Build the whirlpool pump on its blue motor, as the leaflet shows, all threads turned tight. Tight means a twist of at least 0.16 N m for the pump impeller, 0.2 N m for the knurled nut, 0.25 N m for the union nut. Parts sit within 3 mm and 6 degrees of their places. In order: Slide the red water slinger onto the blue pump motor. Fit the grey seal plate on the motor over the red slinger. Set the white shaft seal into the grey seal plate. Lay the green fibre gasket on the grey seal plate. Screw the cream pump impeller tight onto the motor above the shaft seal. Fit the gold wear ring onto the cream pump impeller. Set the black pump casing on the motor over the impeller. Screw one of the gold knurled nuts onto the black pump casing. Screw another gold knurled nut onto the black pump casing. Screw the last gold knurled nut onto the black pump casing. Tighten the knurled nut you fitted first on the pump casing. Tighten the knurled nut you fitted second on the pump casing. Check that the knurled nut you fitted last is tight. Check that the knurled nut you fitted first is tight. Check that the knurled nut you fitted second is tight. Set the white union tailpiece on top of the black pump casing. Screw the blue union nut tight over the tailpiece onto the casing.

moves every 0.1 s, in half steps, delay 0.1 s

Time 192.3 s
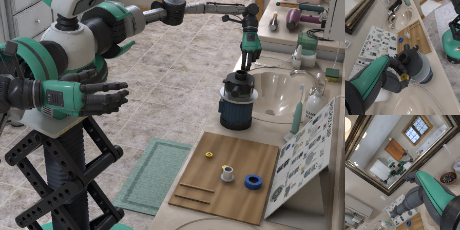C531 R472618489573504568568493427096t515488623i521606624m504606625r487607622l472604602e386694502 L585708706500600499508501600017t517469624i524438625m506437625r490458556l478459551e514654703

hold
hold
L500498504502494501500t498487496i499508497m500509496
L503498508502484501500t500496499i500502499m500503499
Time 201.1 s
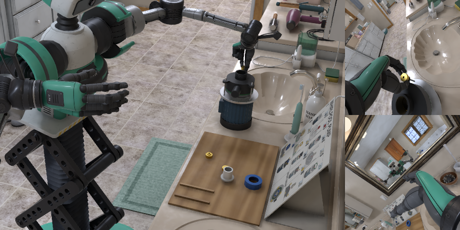C531 R472618490573504568568493427096t515488623i521606624m504606625r487607622l472604602e386694502 L585708705501600500508500400021t516472624i524436625m507436626r490460566l479461560e507654711

L500500500500548500500t499502500i500504500
L498500499500582500500t499497499i500501499m500503499
L496502500500606500500t500490497i499504498m500508497r500500498l500499498
L496500500498614499500t501481494i499507497m499510496r500500497l501500497
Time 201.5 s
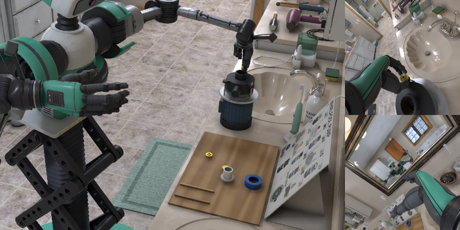C531 R472618490573504568568493427096t515488623i521606624m504606625r487607622l472604602e386694502 L585708705500600500466500406020t515472624i524437625m506435625r490460566l479461560e496655719

L498500499497616501500t501481495i499509498l501500497
L498500499499616502500r500500497l501499497e422512538
L500500500498612499500t500483495m500509497r500500497l501500497
L500500500498606499500i498508497l500500498e455512517
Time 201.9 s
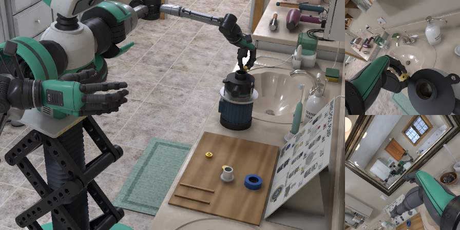C531 R472618490573504568568493427096t515488623i521606624m504606625r487607622l472604602e386694502 L584708706499600500413499451017t516469624i524438625m505436625r490460563l479461556e484656726

L500500500498600499500r500500497l500500498
L500500500498598499500
L501500503497596501500r500499497l500499498
L501500503497600501500
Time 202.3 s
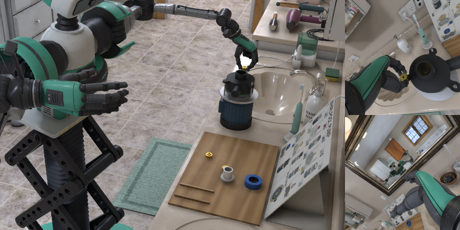C531 R472618490573504568568493427096t515488623i521606624m504606625r487607622l472604602e386694502 L584708706500600501404500528017t516469624i524438625m505436625r491460559l479460553e480658727

L501500503497602501500
L501500503498608499500r499499499l500499499
L501500503499612502500
L501500503499602502500
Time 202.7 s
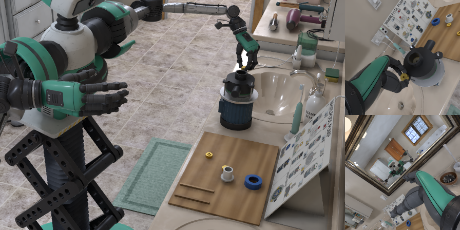C531 R472618490573504568568493427096t515488623i521606624m504606625r487607622l472604602e386694502 L584708706500600500447500585017t517469624i524438625m505437625r490459557l478459552e495656720

L501498503499586502500t498484494i498509497r500499499l500499499e599482423
L501498503500576500500
L501496503502558501500
L500498500501530503500
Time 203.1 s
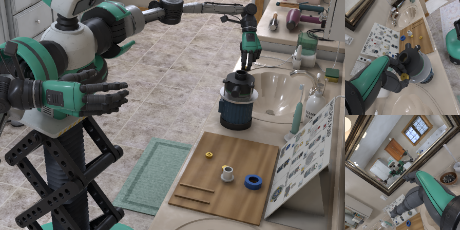C531 R472618490573504568568493427096t515488623i521606624m504606625r487607622l472604602e386694502 L584708706501600499504501600017t517468624i524437625m505436625r490458556l478458551e512654705

hold
hold
L500496500502500501500
Lt497485495i499510497r500499500
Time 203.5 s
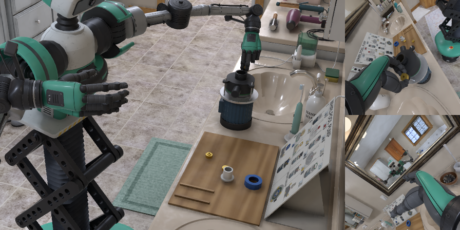C531 R472618490573504568568493427096t515488623i521606624m504606625r487607622l472604602e386694502 L584708706500600499512501599017t517468623i523437625m505436625r490458556l478458551e514654702

hold
L501498503500496500500t498492498i499505499m500505499
L502498505500492500500t501500500i499500500m500500501r500501500
L503498508502474501500t501501500i499499500m500499500
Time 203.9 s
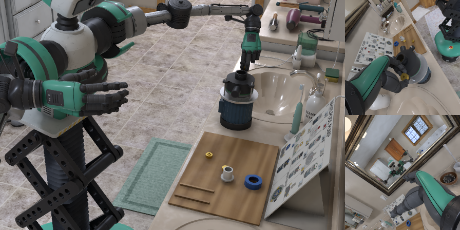C531 R472618490573504568568493427096t515488623i521606624m504606625r487607622l472604602e386694502 L584708706501600499511501599017t516468624i524437625m505436625r490457556l478458551e514654703

L502500505502450501500t500502500i499499500m500499499
L499502502502432501500t500503500i499499499m500498499
L497502501500418500500t500503500i499499499m500498499
L499502497500402500500t500503500i499498499m500496500
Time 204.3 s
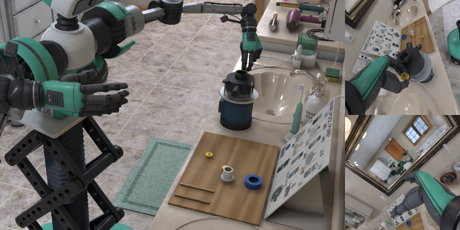C531 R472618489573504568568493427096t515488623i521606624m504606625r487607622l472604602e386694502 L585708706500600500482500598022t517470624i524433626m505434625r490458556l478458551e504654713

L498500495501390498500m500498500e393530560
L498498495501388498500i500499500
L499496493500392496500t499502500r500501504l500502503e429518528
L500496496500398496500m501500500l500501503
